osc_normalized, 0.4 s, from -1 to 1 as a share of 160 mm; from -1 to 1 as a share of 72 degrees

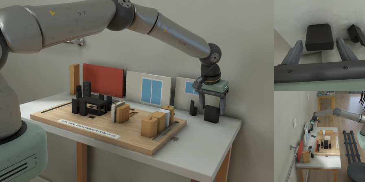R 756 -281 53, 33 -7 -94, 21 98 0, 70. Base. Camera -236 -490 360, 85 46 -25, 49 -87 5

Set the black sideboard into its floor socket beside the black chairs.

[0.001, -0.001, -0.009, 0.001, 0.000, 0.007, 0.24, 0.000, 0.000, 0.000]
